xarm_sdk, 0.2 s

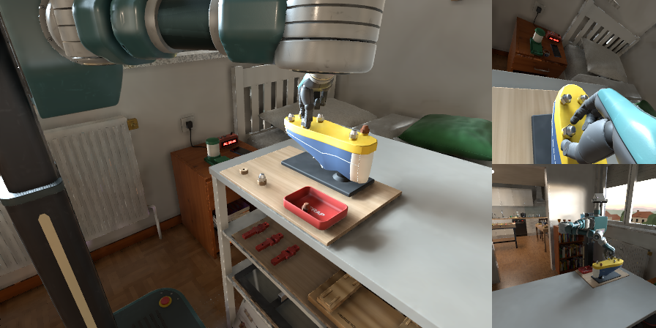R 507 -201 160, 0 0 -100, 61 79 0, 15, tips 15 25 125, 15 68 126, 7 43 74, -10 40 66, -22 39 59. Base. Camera -50 -673 397, 54 71 -45, 79 -61 -4
arm.set_servo_cartesian([507.4, -201.5, 159.5, 179.9, -0.3, 142.2])
arm.set_gripper_position(135)
arm.move_thumb(15.0, 25.5, 124.6)
arm.move_index(14.9, 68.4, 126.0)
arm.move_middle(6.6, 43.0, 73.7)
arm.move_ring(-9.9, 39.9, 65.8)
arm.move_little(-21.6, 38.8, 59.2)
base.move(0.0, 0.0, 0.0)

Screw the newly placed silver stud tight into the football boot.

arm.set_servo_cartesian([508.0, -201.2, 159.9, 179.8, -0.3, 162.7])
arm.set_gripper_position(137)
arm.move_thumb(14.8, 24.9, 124.6)
arm.move_index(14.8, 67.6, 126.0)
arm.move_middle(6.5, 43.4, 73.3)
arm.move_ring(-9.9, 39.9, 66.1)
arm.move_little(-21.3, 38.8, 59.2)
base.move(-0.1, -0.1, 0.0)
